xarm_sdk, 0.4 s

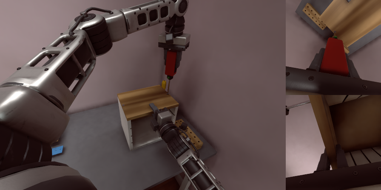R 462 288 993, 49 87 0, 0 0 -100, 15. L 595 282 1165, 16 0 -99, -7 100 -1, 42. Base. Head 39 35. Camera 107 54 1361, 64 51 -57, 63 -78 0
right.set_servo_cartesian([462.4, 287.7, 992.8, -89.9, -0.2, -29.3])
right.set_gripper_position(114)
left.set_servo_cartesian([594.6, 282.0, 1165.3, -179.6, 9.5, -175.7])
left.set_gripper_position(323)
base.move(0.0, 0.0, 0.0)
head.move(38.9, 35.1)

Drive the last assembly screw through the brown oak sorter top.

right.set_servo_cartesian([462.6, 287.6, 991.1, -89.8, -0.3, -29.2])
right.set_gripper_position(0)
left.set_servo_cartesian([597.0, 282.3, 1153.4, -180.0, 9.5, -178.1])
left.set_gripper_position(245)
head.move(38.8, 35.1)
